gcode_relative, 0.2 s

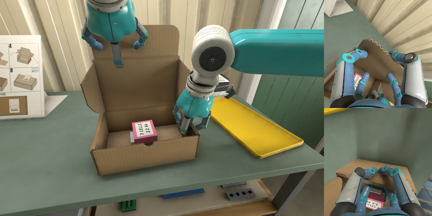R 477 -150 57, 27 2 -96, -73 66 -19, 12, tips 0 -11 123, 11 0 122, 0 14 122, -13 0 121. L 534 10 262, 79 1 -61, 61 0 79, 67, tips 0 41 123, 40 0 123, 0 -39 123, -39 0 123. Base. Head -11 30. Camera 165 -17 306, 85 -17 -50, -19 -98 0

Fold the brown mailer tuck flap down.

T1 G91 G1 X0.0 Y0.0 Z0.0 A0.0 B0.0 C0.0 S0.0
T1 M100 (index) 0.0 0.0 1.0
T2 G91 G1 X-5.8 Y-0.5 Z-5.2 A0.3 B-8.4 C0.0 S65.9
